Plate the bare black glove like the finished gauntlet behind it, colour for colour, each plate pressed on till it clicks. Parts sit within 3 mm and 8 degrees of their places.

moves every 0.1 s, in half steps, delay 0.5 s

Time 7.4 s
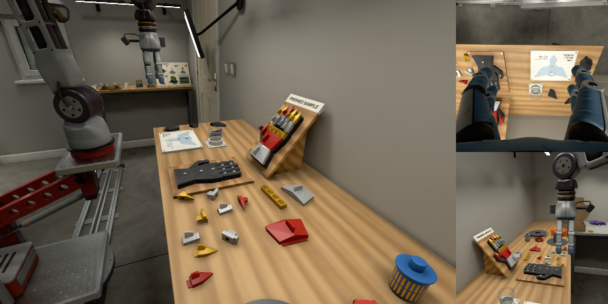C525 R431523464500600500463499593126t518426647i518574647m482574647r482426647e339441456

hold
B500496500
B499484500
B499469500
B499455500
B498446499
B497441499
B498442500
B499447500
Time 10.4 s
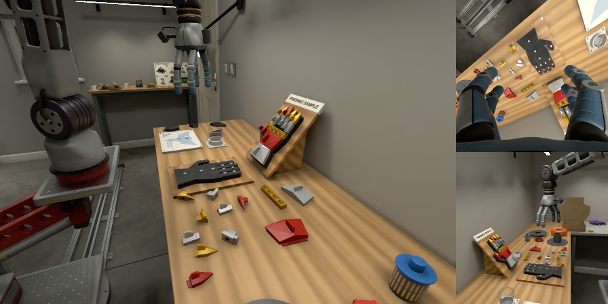C525 R484521405502600500537499593111t518435648i518562648m482562648r482438648e393441414

R579570462496592496500
R568590471496592498500
R556604476496592498500
R545616483496590498500
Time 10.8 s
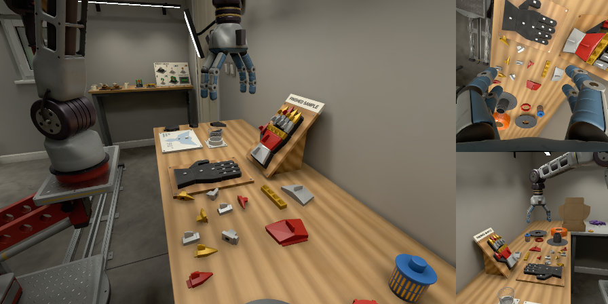C525 R507525393502600496587500549117t518433647i518566647m482566647r482434647e417449409

R531620488498586498500
R522626494498582500500
R514626499498576500500
R510620503498564500500
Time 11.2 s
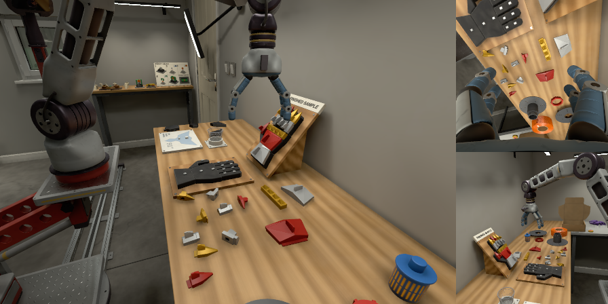C525 R523541385498600493598500482118t518433647i518567647m482567647r482433647e436460405

R504604504500552500500
R500582504500536500500
R498556502500522500500
R500532502500510500500
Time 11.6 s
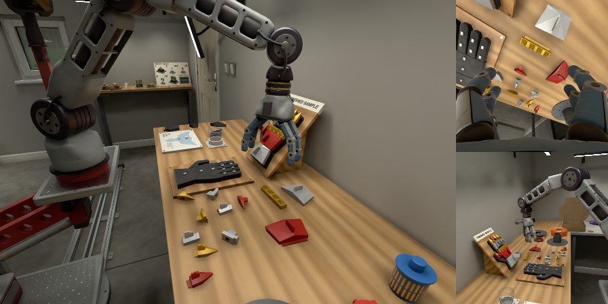C525 R530567383493600493569500428118t518433647i518567647m482567647r482433647e449472402

R500514500500504500500
hold
hold
hold
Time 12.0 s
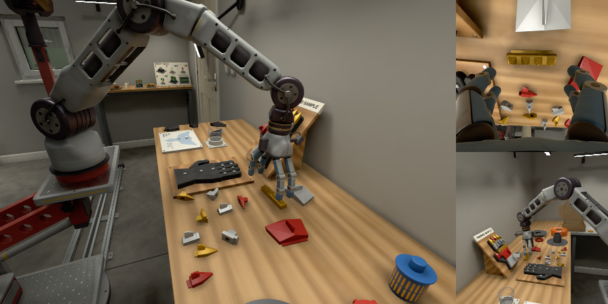C525 R530588383490599496541500409118t518433647i518567647m482567647r482433647e456479401

R502512500500496500500
R504526500500494500500
R504530500
R502524498t500503500i500499500m500499500r500501500
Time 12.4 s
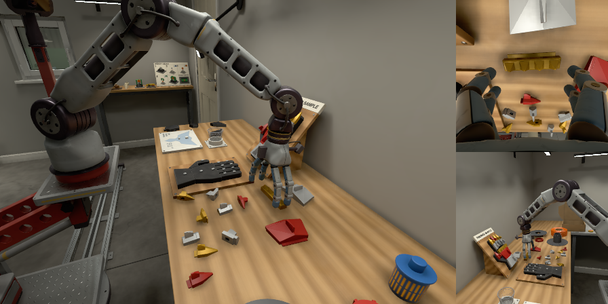C525 R530591384490599496538500408118t518433647i518567647m482567647r482433647e456480400

R500518498t500506500i500495500m500495500r500504500
R500510500i500492500m500492500r500508500
R500504500i500496500m500496500r500504500
Rt500501500i500496500m500496500r500504500
Rt500502500i500496500m500496500r500504500
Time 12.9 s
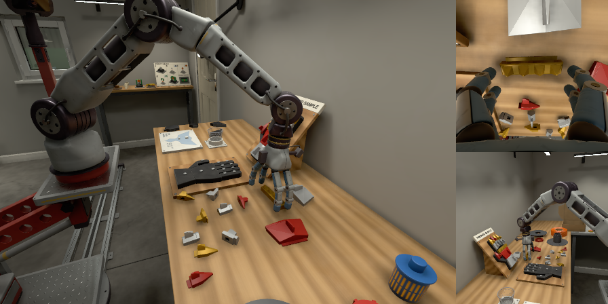C525 R531595384490599496541500409118t518433647i518567647m482567647r482433647e459483400

Rt500503500
hold
Rt500503501i500494501m500496501r500504501
Rt500507501i500487501m500489501r500511501
